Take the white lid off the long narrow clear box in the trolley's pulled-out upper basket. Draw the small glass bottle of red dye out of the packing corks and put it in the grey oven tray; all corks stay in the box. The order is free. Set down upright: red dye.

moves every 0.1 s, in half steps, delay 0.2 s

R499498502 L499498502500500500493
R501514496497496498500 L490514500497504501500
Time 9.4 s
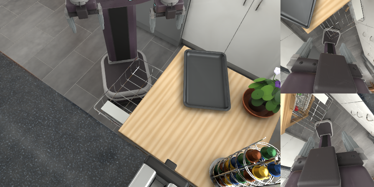C562 R451649396500600501402500482094e430557453 L525653402500600499402500481094e518560461

R504536488493490495500 L475536495491510503489
R506562477488484492500 L459560489485518504500
R507582468485478490496 L449578486481522506489
R508590464482476490500 L441588486478526507500
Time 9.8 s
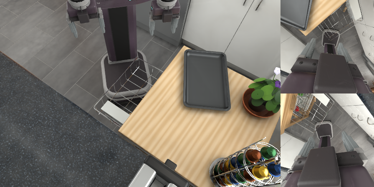C562 R451654394502600498403502477094e431558451 L521659400499600495401498486076e518560460

R509592462481476489500 L439590487478526507489
R511592464480476486500 L439588487477526509500
R509590465480476486500 L441584486477526509500
R508586467481476489497 L446582487478524507488
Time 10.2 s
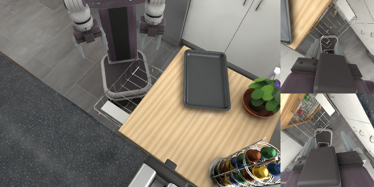C562 R453675385512598487409506459090e433564439 L508678397492598482400493506054e514566451

R507582468482478490500 L447578488479522505500
R507580468482478490500 L446578490479524505489
R507584468481476489500 L443580488478526507500
R508586467479476488500 L443582488477524509489
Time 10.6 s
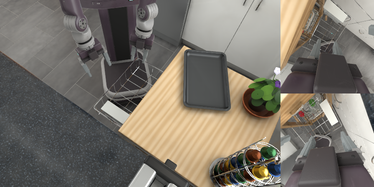C562 R455694378523595479418507443087e434577427 L496697393484594470404491525031e510581445

R509578470481480489500 L448576491480522508500
R508568474484482491497 L451566493481522506500
R508570471484480491500 L448568491480522508492
R508582467482478488500 L444578486477524509500
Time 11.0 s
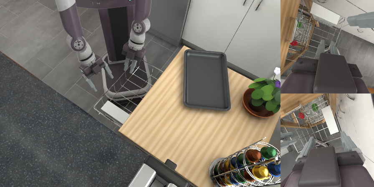C562 R457713371534590472429505430087e431600425 L484715390473588461410492543020e508605452

R509576470482478488500 L440582485475526507496
R506560477484484491500 L439582487475526507500
R504536488489490495500 L446572490478524507500
L457556495481520506500e480566472
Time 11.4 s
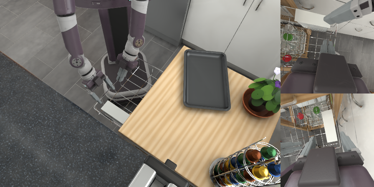C562 R459729364545584469442502419084e428622422 L471733387461580454420495560006e503623447

R502500501 L472534498487512505500
L488512499
L497500501497502501500
hold
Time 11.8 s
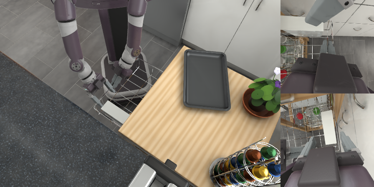C562 R459733363547582468444500417084e427629422 L463744385453573451428499569006e500638442

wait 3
R502496501 L501496503
hold
R501496503
L502498501
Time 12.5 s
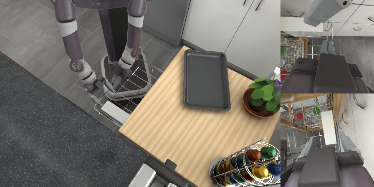C562 R459733363548582468444500417084e428629422 L463744385452573451428500570006e500639442

hold
R503500499 L500502500
R513518492 L500518493
R525538481 L503536485
R535558471 L504556473
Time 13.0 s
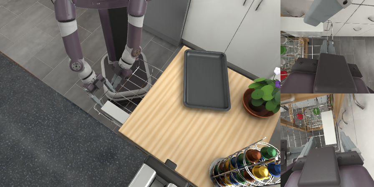C562 R459733363548582468444500417084e428629422 L463744385452573451428500570006e500639442

R542570463500502500497 L504570466
R538570466 L503574463
R534564472 L499566466
R524550483 L493544471498500499500
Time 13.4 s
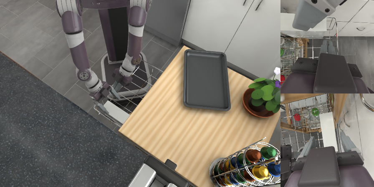C562 R466745356548582468444501417081e432642416 L463756379452573451429500570006e500652438

R516536491 L490522476
R507516497 L493506485
hold
L500498500
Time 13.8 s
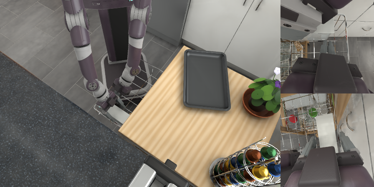C562 R472757352547582468444501417081e435655413 L462767372452573451429500570006e499665435

R501500503500500500464
hold
hold
hold
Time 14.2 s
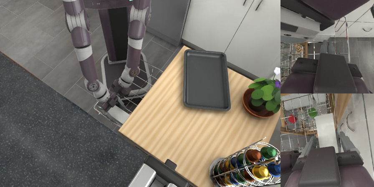C562 R472757352547582468443500418069e435656413 L462767371452573451429500570006e499665435

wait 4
R499498502
hold
hold
hold
L497498498
L495498494
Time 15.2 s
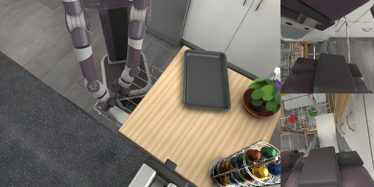C562 R472757352547582468443500418061e435656413 L462767371453573451429500570006e499665435

L495498494
L495498494
L493498493
L501498503
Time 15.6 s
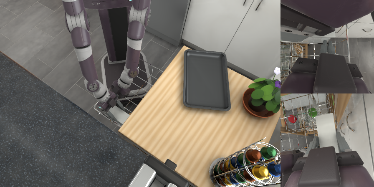C562 R472757352547582468443500418061e435656413 L460767370453573451428500570006e498666434

L504496505
hold
hold
hold
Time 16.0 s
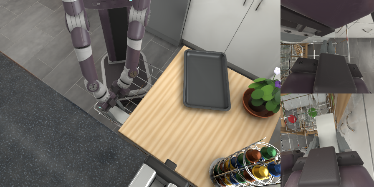C562 R472757352547582468443500418061e435656413 L460767370453573451428500570006e498666434

hold
R501496503501504498500
R501496503502508497500 L500498500
R500496500504508498500
R500498500504508498500 L500498500
R500496500505506496500
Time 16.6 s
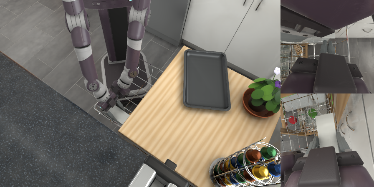C562 R472757352547582467441502419061e435655413 L460767370453573451429500570006e498666434

R501494503505504496500
R501490503503500499500
R501486503500496500500 L501496503
R501482503496494502500 L505496511
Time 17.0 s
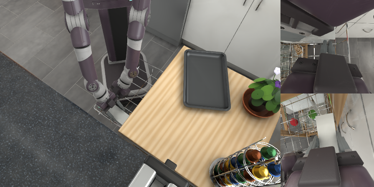C562 R472757351548582468438506422061e435655412 L460767370453573451428500570006e498666434

R502482504495494504500 L510498517
R503486502496496502500
L504498505
hold
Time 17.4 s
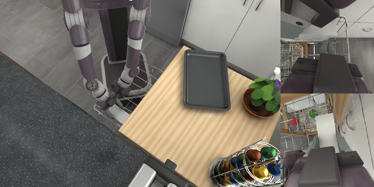C562 R472754352548582468441503420061e435652413 L461767371453573451429500570006e499665435

R499498502
R498494503 L501494503500500500507
R494472505499498502500 L501476506
R488446511498496503500 L503454507500500500512
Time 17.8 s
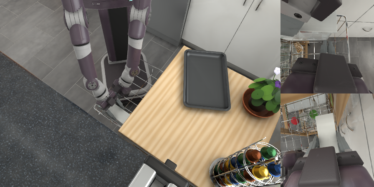C562 R472753352548582468441503419061e435652413 L462767372453573451429500570006e499665435

R483420510496496502500 L507432505
R482404509499496502500 L510418500503498499515
R481396506 L515430471505494496500
R483394503 L519452440509488494509
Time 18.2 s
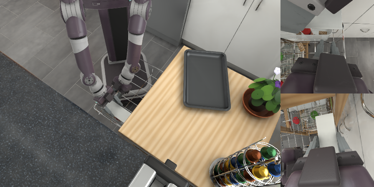C562 R469743353547582467442500418061e434641415 L463758372453573451428500570025e500656436

R484396501 L521476420511484491500
R484396501e489410509 L521492417511482491505
R483394500 L517498434510486492500
R482396495 L512498455506490495500
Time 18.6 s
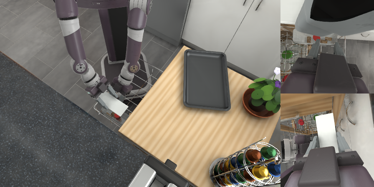C562 R465720353547582467443500418061e431621418 L466747361460578452423500564049e499645428

R478408472 L508498478502494497500
R473424447 L505496493
R470456424
R470482406499500502500
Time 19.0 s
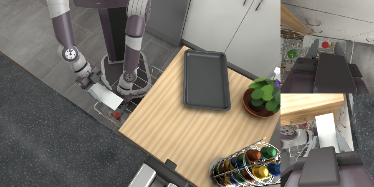C562 R461699350547582468443500418061e428604420 L469747350467582453418499557054e498645419

R469496401
R470500402
R471506405
R475512413
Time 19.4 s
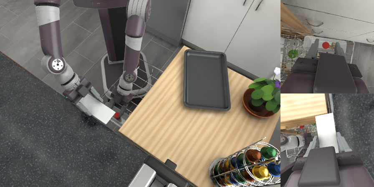C562 R454693331547582469444501417061e425609408 L469747350467582453418500557054e498645419

R482526441e490590462
R492536473e496562478
R500524490e500532490
hold
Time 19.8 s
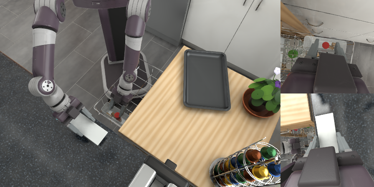C562 R449697312547582469444501417061e422628397 L469747350467582453418500557054e498645419

L501498506
hold
hold
hold
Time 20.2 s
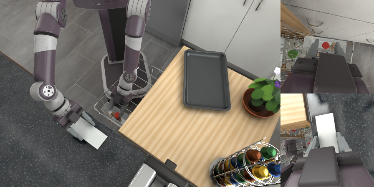C562 R448700311547582468444500417061e422631396 L469747350467582453418500557054e498645419

R503496507 L502498504
hold
L502496504
hold
R502498504
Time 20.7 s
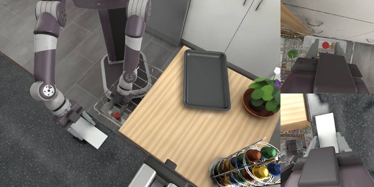C562 R448700311547582468444500417061e422631396 L469747350467582453418500557054e498645419

hold
R502500504
R502504504
R502508504
R502508504e501508496
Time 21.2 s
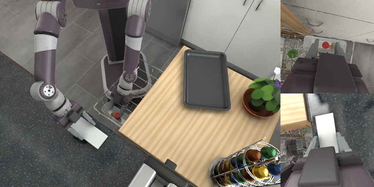C562 R449701311547582468444500417061e422631396 L469747350467582453418500557054e498645419

R502508504e501506496
R499508504e499510497
R499508504e499512497
R501508506
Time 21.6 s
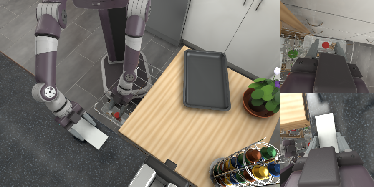C562 R449703311547582468444500417061e422632395 L469747350467582453418500557054e498645419

R502496504
hold
hold
hold
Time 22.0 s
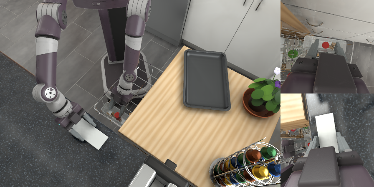C562 R448704311548582468444500417061e422633395 L469747350467582453418500557054e498645419

hold
hold
R501498506500500500519
hold
hold
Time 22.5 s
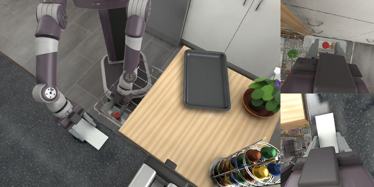C562 R449704311547582468444500417066e422633395 L469747350467582453418500557054e498645419

hold
R494478508 L502522504500498500500
R484458516 L502546504498496499500
R467444526 L500552500498496499500
R452440538 L498546496
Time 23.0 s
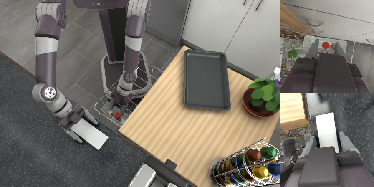C562 R448703311547582468444500417080e421631395 L469749350467582453418500557054e498647419

R442446545 L496536495
R439456546 L496528495
R450468538 L499514497
R465478529 L500502500
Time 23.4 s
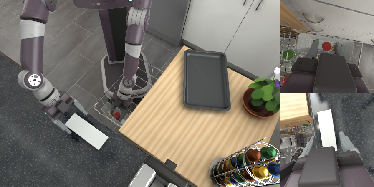C562 R438691318547582467443500418080e416614400 L469760349468582453417500556054e497659420

R483488518
hold
hold
L502498504499498502466
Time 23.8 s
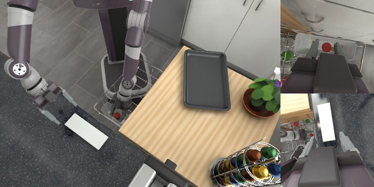C562 R430686324548582467444500417080e412607404 L468762348469582452417500555054e497662420

hold
L502496504500500500500
hold
hold
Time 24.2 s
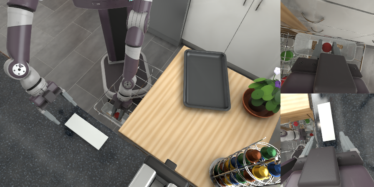C562 R430687324547582468444500417080e412607404 L468762348468582452416500555031e497662420

hold
L501478503
L501456503
L501428503
